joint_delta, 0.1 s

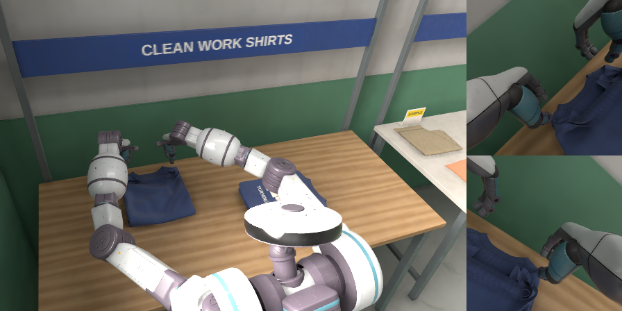R joints 121 9 -76 56 49 -72 51, 1030 52 86, 3 -1 -100, 100 -5 3, 29, tips 22 33 153, 30 83 155, 6 82 155. L joints 111 29 -49 55 62 -68 -5, 1050 260 94, 4 -1 -100, -93 36 -4, 30, tips 21 -33 153, 30 -83 154, 6 -83 155. Torso joints 283. Base. Camera -361 484 1262, 69 -38 -62, -43 -90 8

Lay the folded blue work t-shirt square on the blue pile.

R494522496558479487538515t500492500i500507500m500508500 L480524509551502505515514t500507500i500493500m500492500 B500500500
